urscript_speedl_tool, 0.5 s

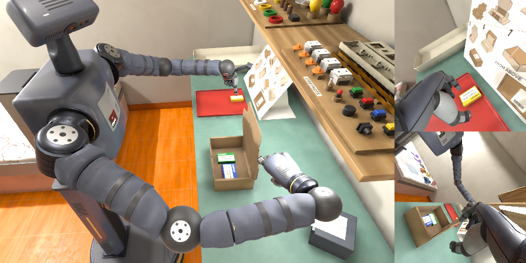R 189 594 458, 1 81 58, -53 -49 69, 32, tips 15 14 125, 15 80 126, 6 44 74, -10 40 66, -22 39 59. L 178 721 1109, 23 97 0, -5 1 -100, 35, tips 15 -12 124, 15 -81 126, 6 -44 74, -10 -40 66, -21 -39 60. Base. Camera 1664, -3 68 74, 100 4 0

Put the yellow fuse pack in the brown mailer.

speedl(in_tool([0.000, 0.000, 0.000, 0.00, 0.00, 0.00]), a=5) # right
rq_move(169) # right
set_thumb([0.000, 0.000, 0.000]) # right
set_index([0.000, 0.000, 0.000]) # right
set_middle([0.000, 0.000, 0.000]) # right
set_ring([0.000, 0.000, 0.000]) # right
set_little([0.000, 0.000, 0.000]) # right
speedl(in_tool([0.010, -0.052, 0.043, 0.03, 0.03, -0.20]), a=5) # left
rq_move(162) # left
set_thumb([0.000, 0.000, 0.000]) # left
set_index([0.000, 0.000, 0.000]) # left
set_middle([0.000, 0.000, 0.000]) # left
set_ring([0.000, 0.000, 0.000]) # left
set_little([0.000, 0.000, 0.000]) # left
set_base([0.000, 0.000, 0.000])
